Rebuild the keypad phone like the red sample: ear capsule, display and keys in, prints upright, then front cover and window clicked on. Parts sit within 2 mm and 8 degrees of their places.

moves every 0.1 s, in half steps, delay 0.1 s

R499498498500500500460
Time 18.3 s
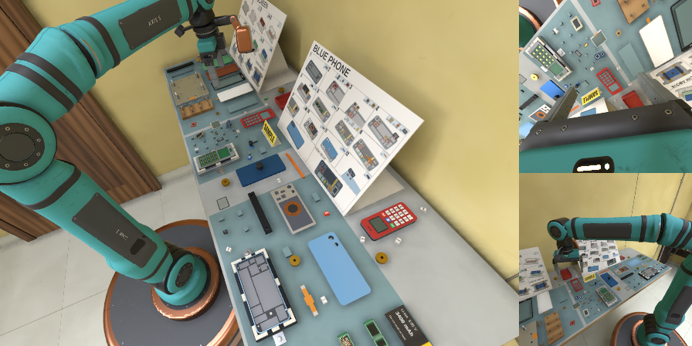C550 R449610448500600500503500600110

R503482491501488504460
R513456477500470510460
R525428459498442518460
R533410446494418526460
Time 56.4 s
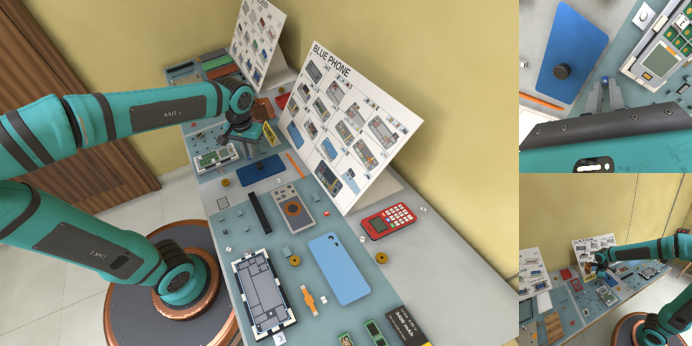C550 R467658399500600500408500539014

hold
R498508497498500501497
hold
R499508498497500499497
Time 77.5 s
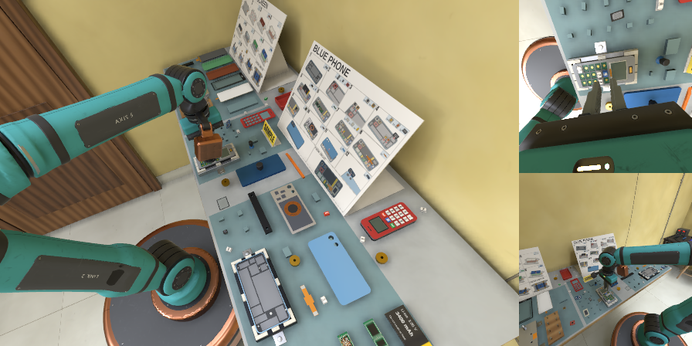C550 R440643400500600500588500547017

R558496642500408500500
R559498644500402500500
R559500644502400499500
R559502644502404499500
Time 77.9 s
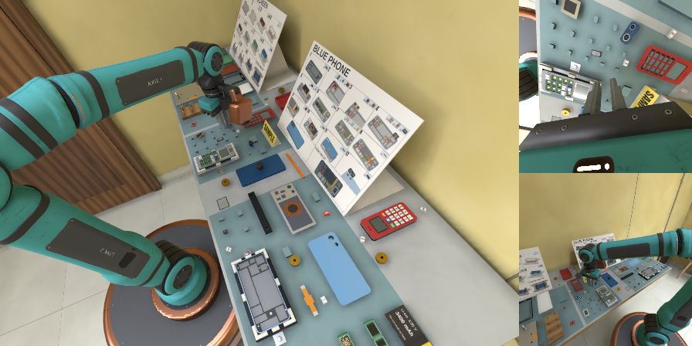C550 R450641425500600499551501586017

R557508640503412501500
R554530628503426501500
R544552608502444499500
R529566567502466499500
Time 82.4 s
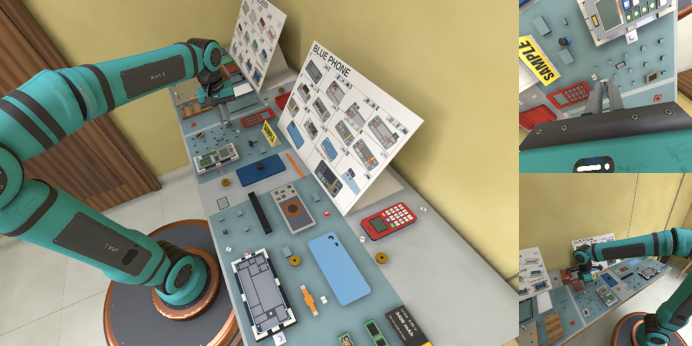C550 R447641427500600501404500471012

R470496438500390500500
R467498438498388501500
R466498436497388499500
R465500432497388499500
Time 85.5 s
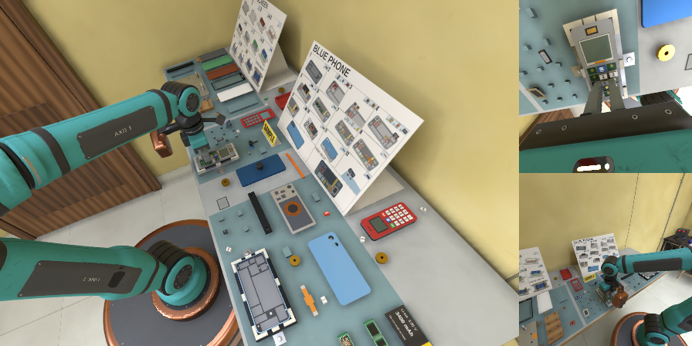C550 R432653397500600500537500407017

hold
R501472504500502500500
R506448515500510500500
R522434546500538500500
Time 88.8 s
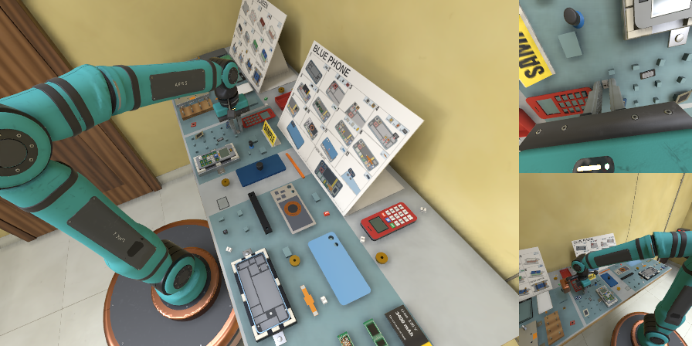C550 R455659433500600500408500461014

hold
R499498498500500500497
hold
hold
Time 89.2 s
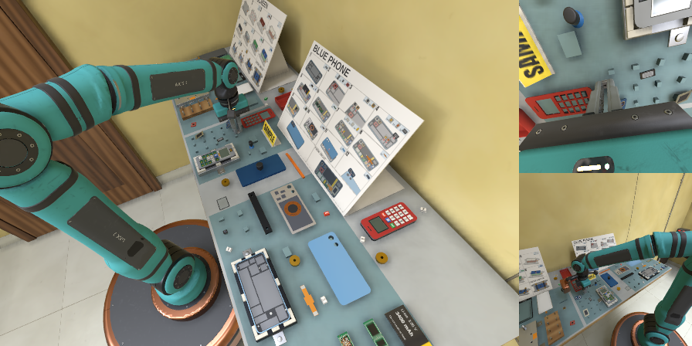C550 R455659433500600500408500461008

hold
R497466499500500500497
R494434495
R476406468
R452404436
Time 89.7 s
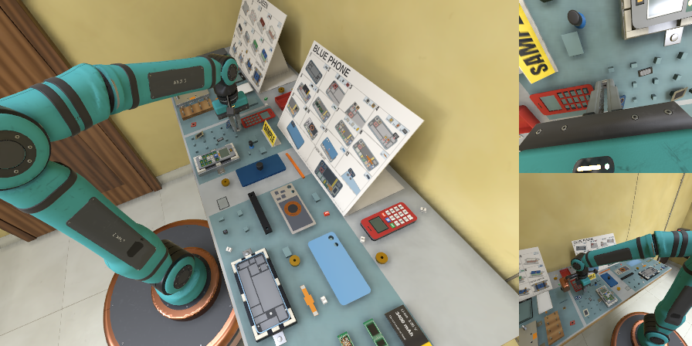C550 R455655433500600500408500461008

R425428401500502500500
R412462381500504500500
R407500375
R412526381
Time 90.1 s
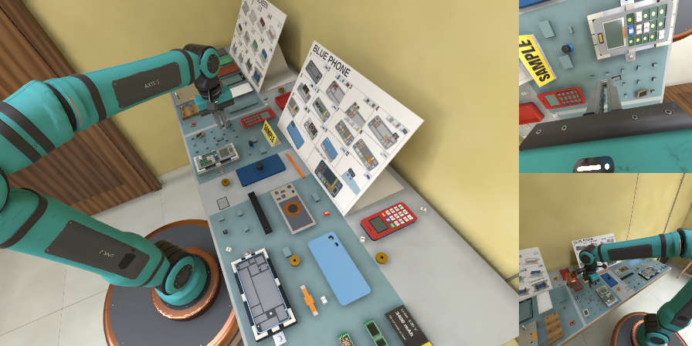C550 R444642419500600500408500462008

R433546413500502500500
R458552446
R483540478
hold
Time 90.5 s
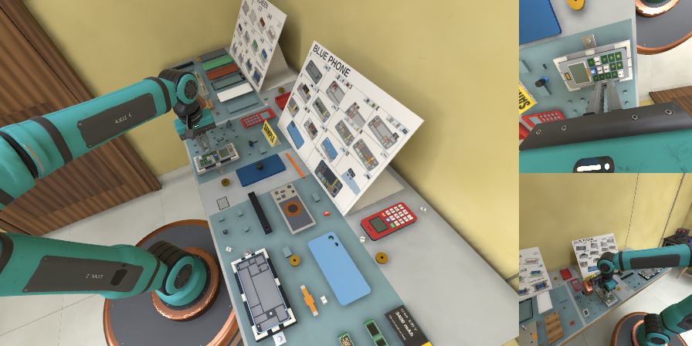C550 R432648402501600501407501463008

hold
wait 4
R498500501
hold
hold
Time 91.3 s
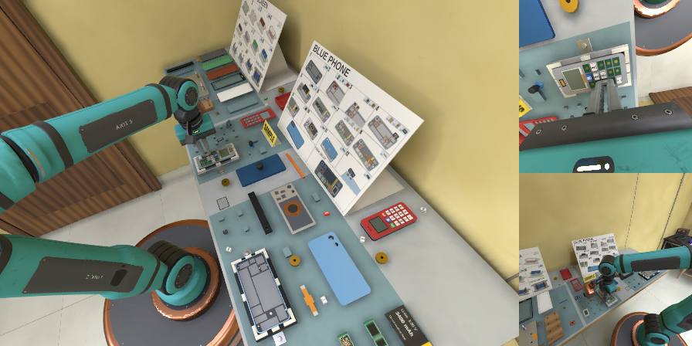C550 R431651401500600500407500463008

R498502501
R498506504
R498508504
R498508501
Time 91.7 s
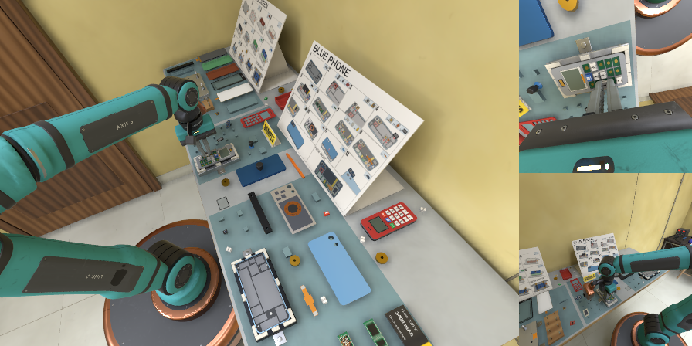C550 R431652401500600500407500463008

hold
R497502499
R498500501
hold
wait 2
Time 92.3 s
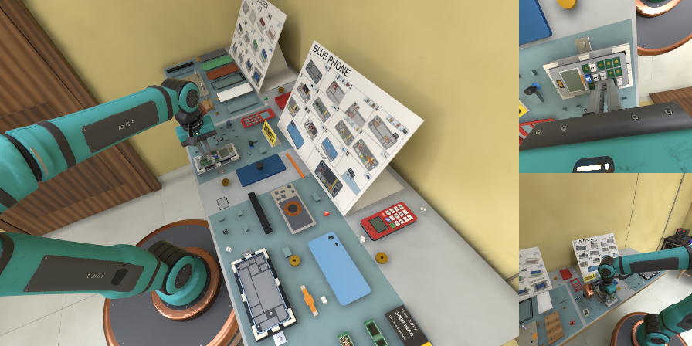C550 R431653401500600500407500463008

R497500499
R497502499498500501506
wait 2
R500500500
hold
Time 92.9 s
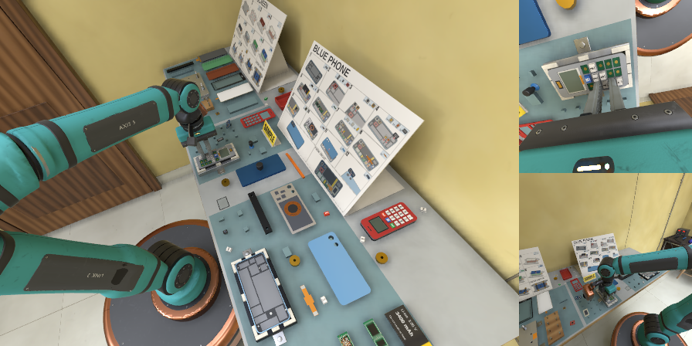C550 R431653401500600500407499463014

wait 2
R503470505499500498500
R513442513498496497500
R539420536490482492500
R569422559480466489503
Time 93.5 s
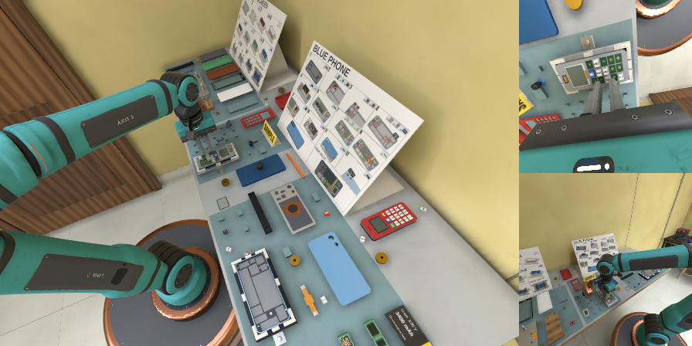C550 R434646403502600498408501460014

R596438584470450484500
R611454596465440478500
R616466602464434472500
R618470601466432468500
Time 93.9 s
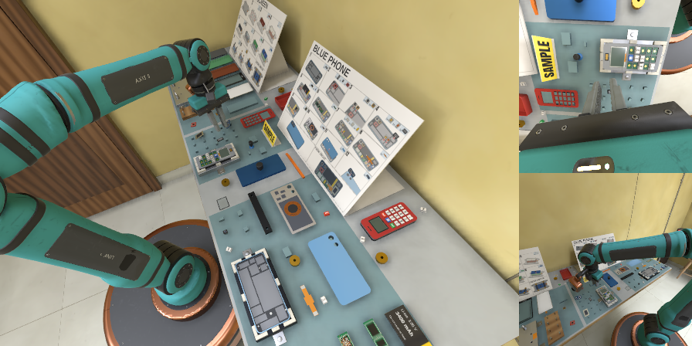C550 R452636419517597483427500432017

R614470599472436466500
R608470594477444467500
R589474577485458474500
R567480556492472481500
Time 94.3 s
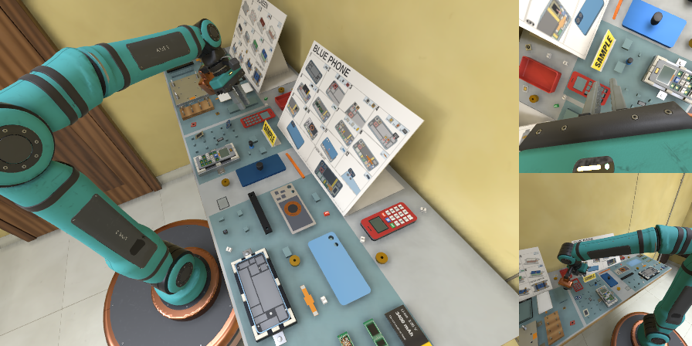C550 R469632434539590478452500412017

R539488532
hold
hold
R499498498
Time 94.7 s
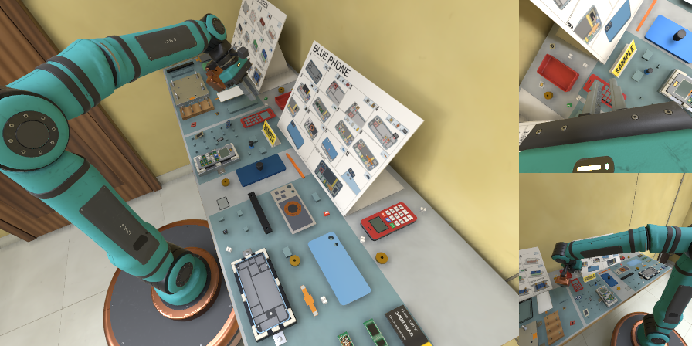C550 R476630440546587480459500409017

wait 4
R498496497
hold
hold
R498510526502486511500
R497524556507472524503
R496542590512450545500
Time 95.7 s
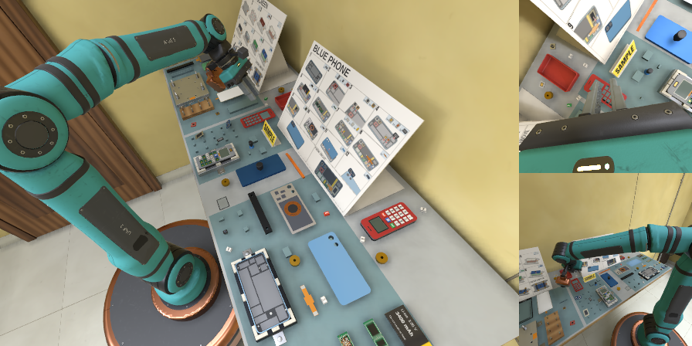C550 R476631441545587481461500408017

R496554604513434561500
R497574606510428568500
R497590594506434562500
R497592563502456542500
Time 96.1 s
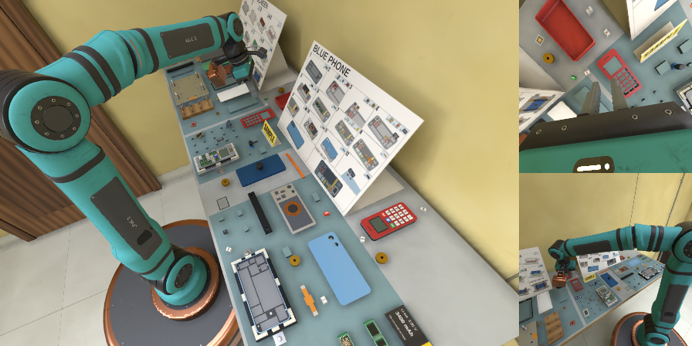C550 R476642460513599498501498400020

R497576531
R497544507
R497518499
hold
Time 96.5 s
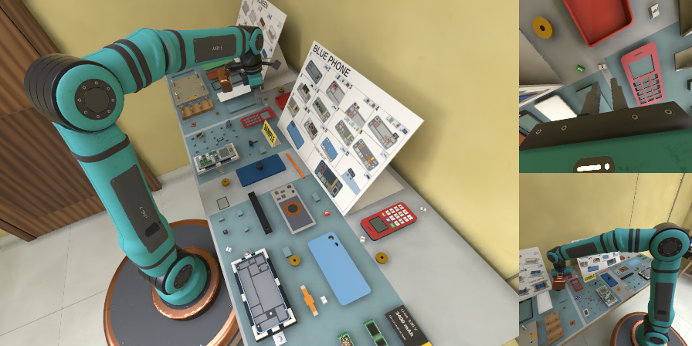C550 R475654466500600499515499401020

hold
hold
R499484498497500517500
R497472499495500535500
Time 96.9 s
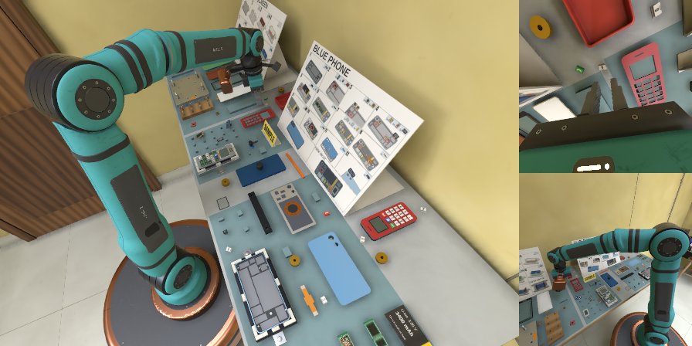C550 R475655466500600500515500401020

R491466501493500558500
R482468505491500569500
R476476507491500564500
R474484508492500552500
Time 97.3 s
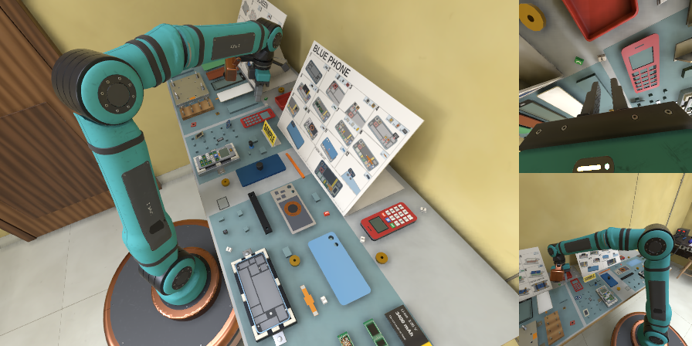C550 R473650467467594495515500401020

R479492505496500529500
hold
hold
hold
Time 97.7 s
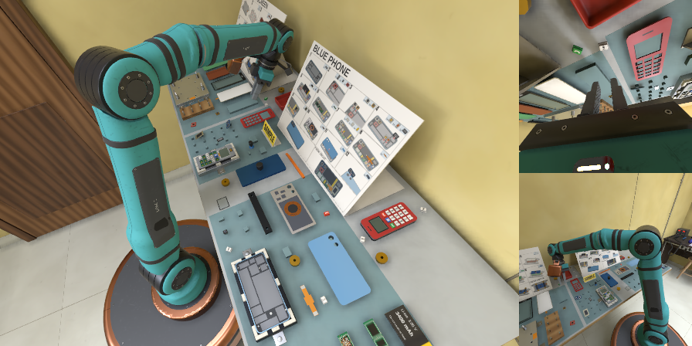C550 R471649468451587493515500401020

hold
R511502498501500487500
R524510496504500471500
R540518492507500447500
R549526491510500433500
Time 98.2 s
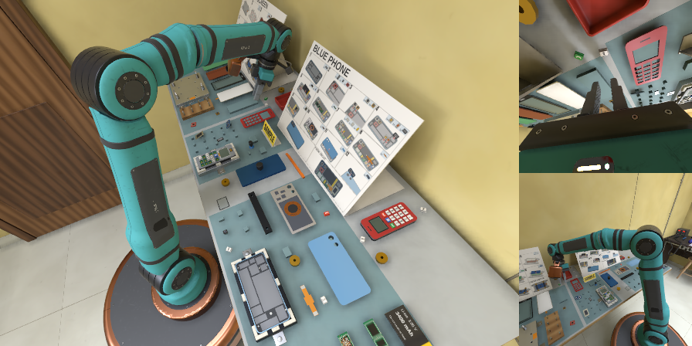C550 R473650467460591494515500401020

R544532494510498433500
R531536496509498446500
R516532499505498465500
R506526498
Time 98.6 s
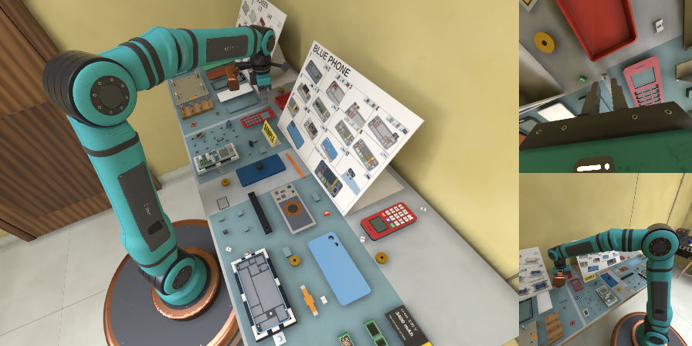C550 R480656467495600499516500401020

R502514499
R499506498502500499500
hold
R498496497502500499497
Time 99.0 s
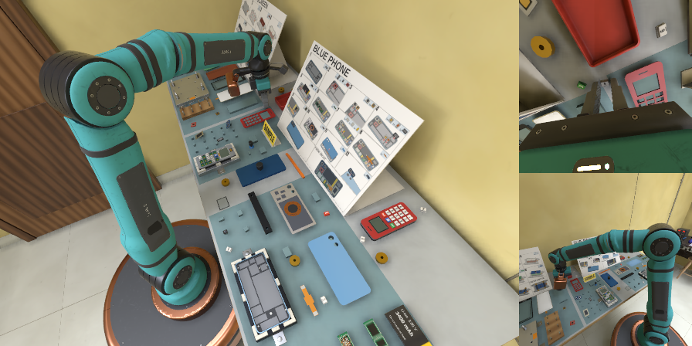C550 R481659467500600500516500401020

hold
hold
R497498499500500500497
hold
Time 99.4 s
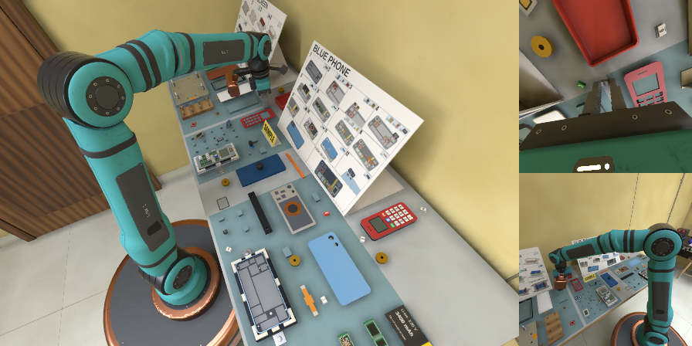C550 R481659466500600500516500401013

R499498498500500500497
R499496498
R499496498500500500497
hold
hold
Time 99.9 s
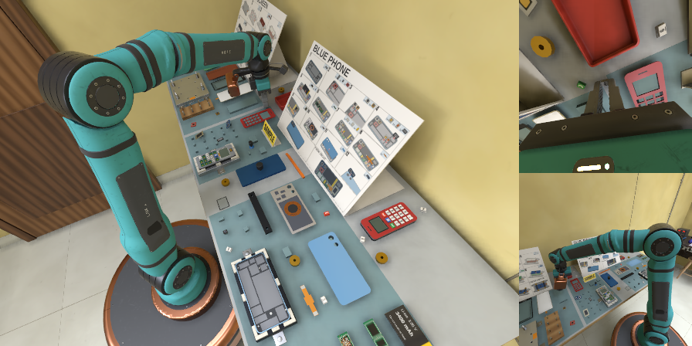C550 R481659467500600500516500401012

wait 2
R499468498
R495438493
R481408472
R459404443500498500500
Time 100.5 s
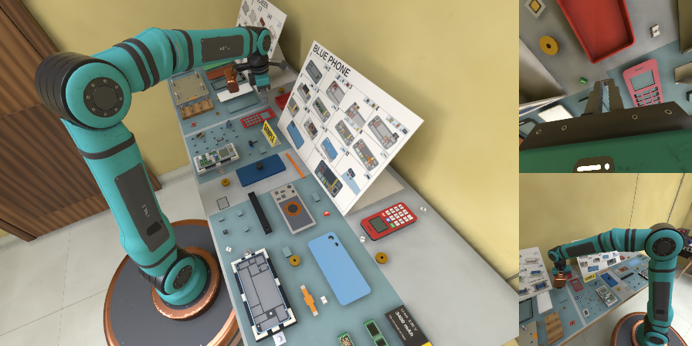C550 R481653466500600500516500401012

R437426412500494500500
R422456389500492500500
R414484374500490500500
R411494370500488500500
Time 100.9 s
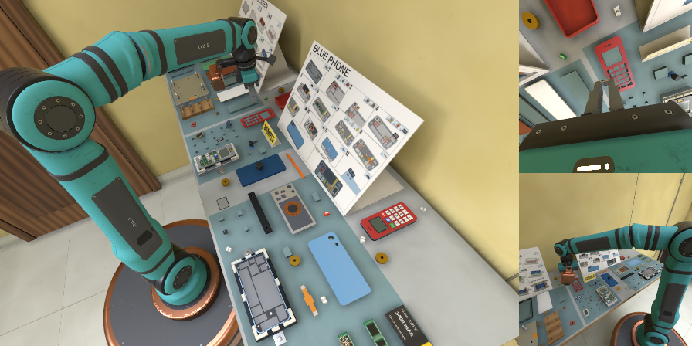C550 R468642448500600500520500402012

R411496370500486500500
R411498370498486501500
R409498371498488501500
R409498371498488501500
